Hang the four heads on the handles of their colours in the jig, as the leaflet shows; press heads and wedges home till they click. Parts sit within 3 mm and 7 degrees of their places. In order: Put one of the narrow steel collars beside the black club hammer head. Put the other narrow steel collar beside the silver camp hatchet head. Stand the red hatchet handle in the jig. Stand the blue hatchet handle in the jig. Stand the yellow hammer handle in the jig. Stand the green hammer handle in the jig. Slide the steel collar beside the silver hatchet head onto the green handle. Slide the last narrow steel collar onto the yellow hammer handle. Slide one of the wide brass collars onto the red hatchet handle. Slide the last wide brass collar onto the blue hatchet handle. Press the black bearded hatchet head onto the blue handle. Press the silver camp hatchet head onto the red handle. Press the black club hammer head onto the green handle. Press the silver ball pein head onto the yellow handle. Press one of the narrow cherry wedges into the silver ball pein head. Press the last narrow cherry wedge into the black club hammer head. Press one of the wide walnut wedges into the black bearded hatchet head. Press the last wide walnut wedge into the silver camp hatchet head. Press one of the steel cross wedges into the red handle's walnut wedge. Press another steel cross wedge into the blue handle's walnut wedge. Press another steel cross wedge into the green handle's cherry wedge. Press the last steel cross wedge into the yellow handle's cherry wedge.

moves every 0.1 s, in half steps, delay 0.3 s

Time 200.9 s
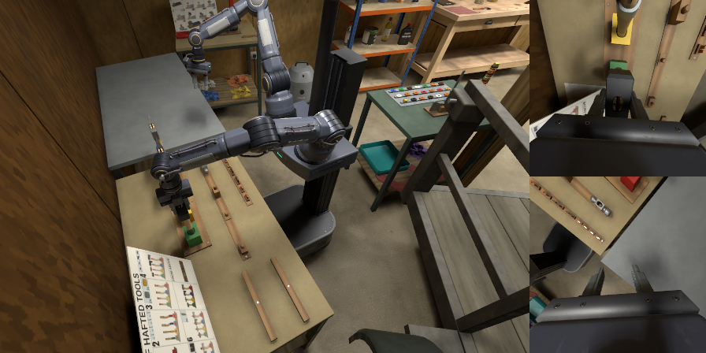C547 R414667555494598483405500531049e488580584 L418697390499600500589501545038e493617402

hold
hold
hold
hold
L504482499
L504464499
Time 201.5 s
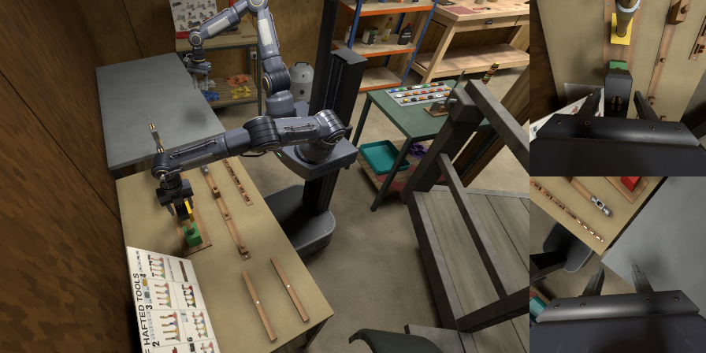C547 R414667555494598483405500531049e488580584 L418697390500600500589500545060e493617402

L503444504
L504436513
L512448545502500500500
L521470576504498499500
L526492593504498501500
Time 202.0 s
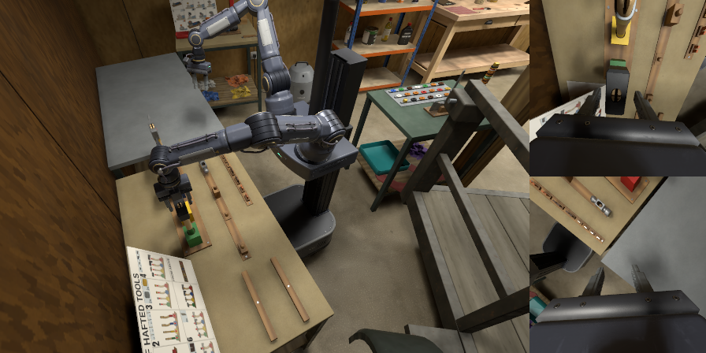C547 R414667555494598483405500531049e488580584 L418687391499600500589501545060e495612403

L527508599504498501500
L526516603506498501500
L521518600
L519522600504500499500
L515526599504500501500
